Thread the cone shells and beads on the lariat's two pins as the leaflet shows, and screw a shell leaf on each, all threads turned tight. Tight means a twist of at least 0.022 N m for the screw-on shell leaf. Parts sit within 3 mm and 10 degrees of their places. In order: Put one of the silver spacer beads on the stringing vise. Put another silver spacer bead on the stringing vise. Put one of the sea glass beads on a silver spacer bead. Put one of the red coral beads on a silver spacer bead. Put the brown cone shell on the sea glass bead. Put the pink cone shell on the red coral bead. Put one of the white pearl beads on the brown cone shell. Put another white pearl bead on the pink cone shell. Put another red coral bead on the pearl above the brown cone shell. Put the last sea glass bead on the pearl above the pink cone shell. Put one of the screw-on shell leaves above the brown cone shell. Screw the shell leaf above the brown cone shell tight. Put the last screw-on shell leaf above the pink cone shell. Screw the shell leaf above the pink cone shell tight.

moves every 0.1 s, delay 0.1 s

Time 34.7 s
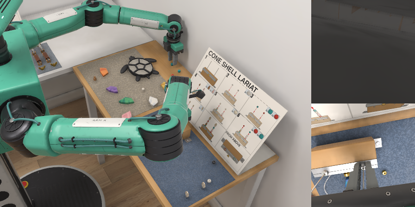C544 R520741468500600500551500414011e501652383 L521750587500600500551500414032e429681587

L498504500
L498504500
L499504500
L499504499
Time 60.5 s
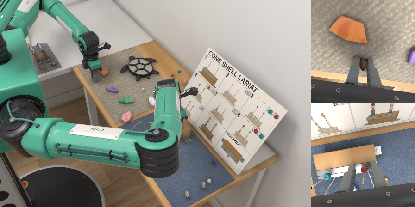C544 R522738469522597513550500414032e499656374 L428752557500600500550500413015e363678620

R499465498 L514465486
R496465491499501502500 L522465479
R493469482498501504500 L529468474e546483492
R495481467498502504500 L534472470
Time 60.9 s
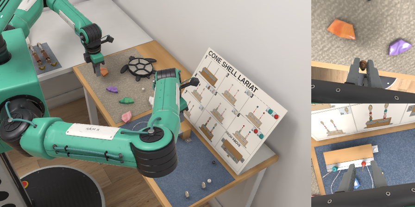C544 R521725468521597512550500413032e497651371 L434739551500600500550500413015e372673619

R498492455497502504500e484500464 L536476467
R504502450497502505500 L537480466
R509507451497502505500 L538482467
R514512454497502505500 L539484467
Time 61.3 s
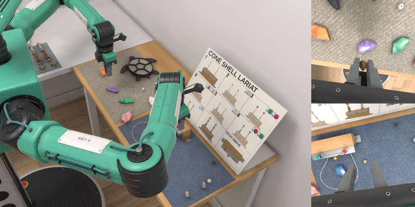C544 R521720450515599508548500412032e490651356 L450728537499600500550500414015e395667611

R518514457497502505500 L538486467e546490471
R521517460497502505500 L539488466e543491470
R523520463497502504500 L539489466e540494469
R526523467497502504500 L539490466e539495465
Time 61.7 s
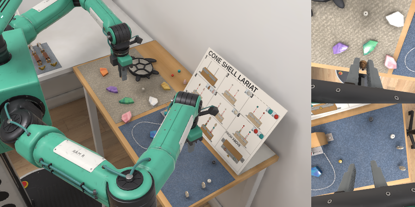C544 R529727431507600504545500411032e484658346 L468722522499600500550501414015e416663598

R528524471498502504500 L539491467
R527526478498501504500e507506508 L539493467
R524526485498501502500 L539494467
R518524492 L538495468
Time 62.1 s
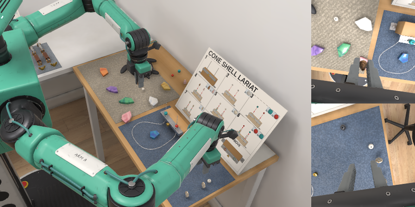C544 R541739417500600501543501410032e485662345 L486719506499600500550501414015e432661582

R511521497 L536497469
R506514499 L532499473
R502509500 L527501477
R499503501500500500500 L521503483
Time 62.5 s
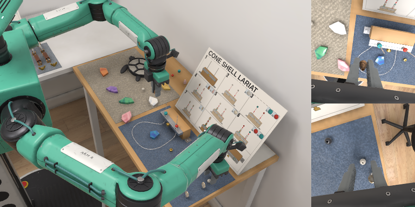C544 R547748415500600499542500409032e488665349 L502718492499600500550501414015e444661564

L516505487
L509506493
L503505497
L500502500
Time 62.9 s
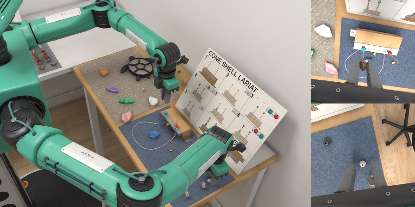C544 R547750415499600500542500409032e488665349 L510720486500600500550501414015e448663555

hold
hold
R499499500 L499499500
hold
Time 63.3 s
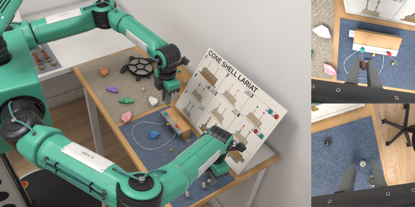C544 R547749415499600499542500409032e488665349 L510721486500600500550500414015e448663555

L499501501
L499502502
L499501502
L499501502
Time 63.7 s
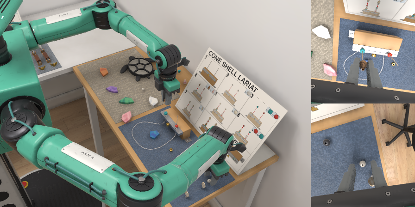C544 R547750415499600499542500409032e488665349 L511721486500600500550500414015e448664555

L499502501
L499503500
L499503500
L498503501
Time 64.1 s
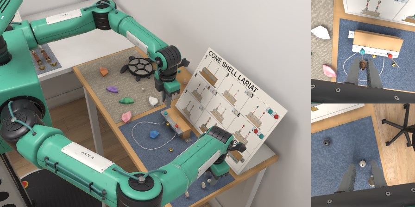C544 R547750415499600500542500409032e488665349 L511723486500600500550500413015e448664555

L498504501
L498505501
L499499501500500500500
hold
hold
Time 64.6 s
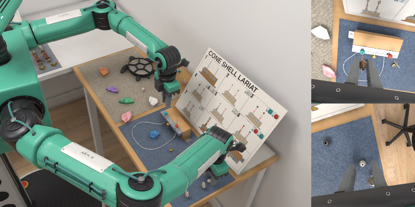C544 R547750415499600500542500409032e488665349 L511723486500600500550500413015e448665555

hold
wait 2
L498498500
L498496501
L498495501
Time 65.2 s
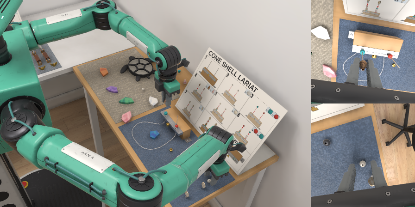C544 R547750415499600499542500409032e488665349 L511723486500600500550500414015e448665555

hold
L499498500
hold
hold
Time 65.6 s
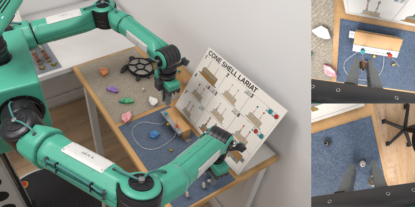C544 R547749415499600499542500409032e488665349 L511722486500600500550500414015e448664555

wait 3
L498499502
hold
hold
L498499501
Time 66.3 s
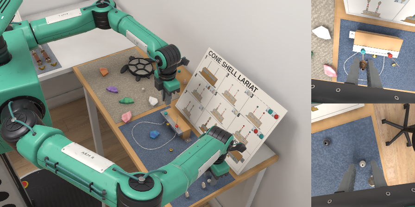C544 R547750415499600499542500409032e488665349 L511722486500600500550500414015e448664555

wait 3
L499500500
L499501500
L498502500
L498503501
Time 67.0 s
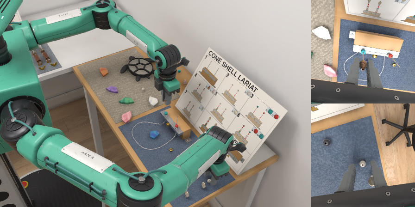C544 R547750415499600500542500409032e488665349 L510722486500600500550500414015e448664555

L499503501
L499503500
L498503500
hold
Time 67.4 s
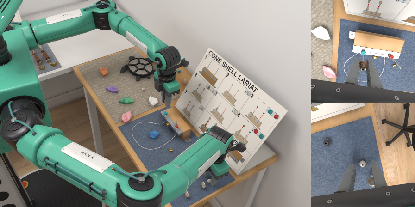C544 R547750415499600499542500409032e488665349 L510724486500600500550500414015e448665555

hold
hold
L498503500
L499508500
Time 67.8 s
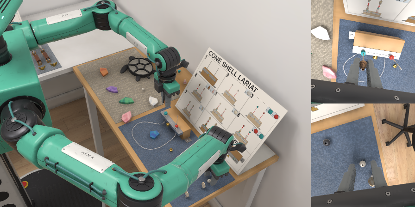C544 R547750415499600499542500409032e488665349 L510724486500600500550500414015e448665556

L499514500
L499519501
L498519501
L498516500
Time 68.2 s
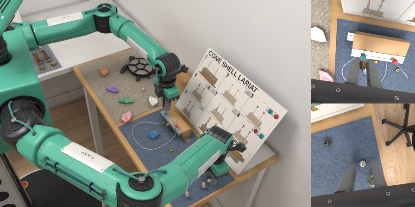C544 R547750415499600500542500409032e488665349 L511732486500600500550500413015e448669555

L499511501
L499506501
hold
hold
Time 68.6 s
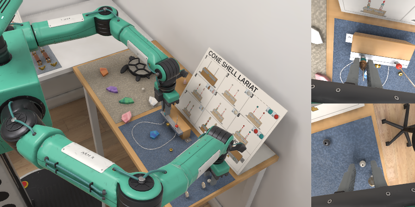C544 R547750415499600500542500409032e488665349 L511736486500600500550500413015e448672555

hold
L498499500500500500520
hold
hold
L499499501
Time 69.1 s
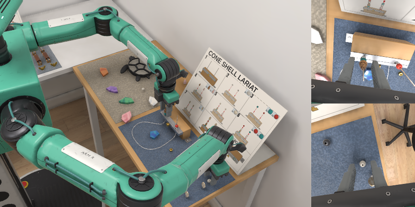C544 R547750415499600499542500409032e488665349 L510736486500600500550500414035e448672555

L499496501
L499490501
L498481500
L498471500
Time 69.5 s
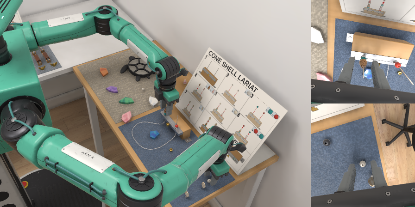C544 R547750415499600499542500409032e488665349 L510734487500600500550500414035e448671555

L492470501
L479477503
L472488512
L475496527
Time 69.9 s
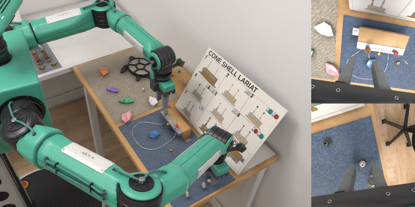C544 R547750415499600500542500409032e488665349 L505723487500600500550500413035e447665558

L486502540
L499507546
L508510547
L515510546
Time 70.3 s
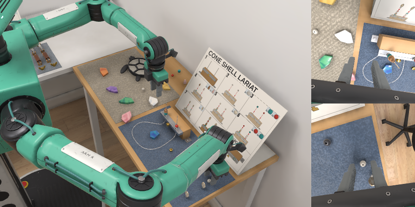C544 R547749415499600499542500409032e488665349 L501725505500600500550500413035e439665572

L519511544
L522511543
L524512542
L526513539
